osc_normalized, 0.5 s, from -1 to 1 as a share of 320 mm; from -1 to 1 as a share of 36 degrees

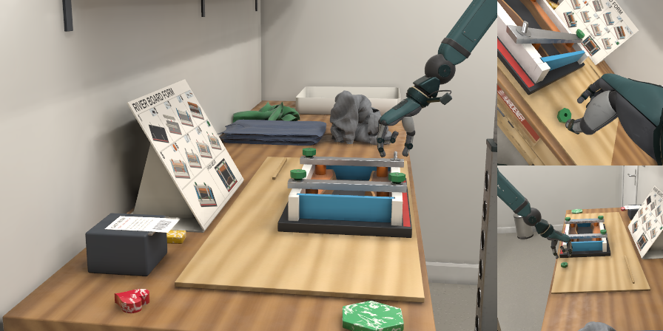R 174 -404 77, 0 0 -100, 24 -97 0, 26, tips 15 18 124, 15 75 126, 6 44 74. Base. Camera 1992 -431 462, -96 -19 -23, -19 98 -1

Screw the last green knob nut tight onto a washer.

[-0.001, -0.002, -0.033, 0.000, 0.000, 0.000, 0.44, 0.000, 0.000, 0.000, 0.000, 0.000, 0.000, 0.000, 0.000, 0.000, 0.000, 0.000, 0.000]
